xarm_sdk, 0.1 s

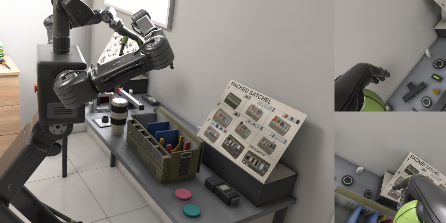R 427 9 418, 0 0 -100, 100 0 0, 72, tips 15 -12 123, 15 105 124, 6 44 74, -10 40 66, -22 38 60. L 398 360 384, 13 -1 -99, -98 14 -13, 96, tips 15 12 123, 21 -106 124, 4 -106 125, -13 -107 122, -28 -104 102. Base. Camera -80 -1362 814, 35 85 -38, 93 -34 12
right.set_servo_cartesian([426.9, 9.4, 417.8, -179.9, 0.1, 90.0])
right.set_gripper_position(636)
right.move_thumb(15.1, -12.3, 123.0)
right.move_index(15.1, 105.4, 123.7)
right.move_middle(6.0, 43.7, 74.3)
right.move_ring(-9.8, 40.2, 66.2)
right.move_little(-21.6, 38.5, 60.2)
left.set_servo_cartesian([397.9, 360.0, 383.9, -172.3, 0.4, -98.1])
left.set_gripper_position(850)
left.move_thumb(15.0, 12.0, 123.1)
left.move_index(21.1, -105.7, 124.2)
left.move_middle(4.0, -106.2, 125.3)
left.move_ring(-12.6, -106.9, 121.5)
left.move_little(-28.2, -104.4, 102.2)
base.move(0.0, 0.0, 0.0)

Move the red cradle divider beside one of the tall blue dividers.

right.set_servo_cartesian([426.8, 9.4, 417.9, -180.0, 0.0, 90.0])
right.move_thumb(14.9, -12.0, 123.1)
right.move_index(15.4, 105.6, 124.2)
right.move_middle(5.9, 43.4, 74.0)
right.move_ring(-9.8, 40.2, 66.8)
right.move_little(-21.4, 38.5, 60.0)
left.set_servo_cartesian([419.6, 356.4, 370.8, -170.2, 0.6, -99.5])
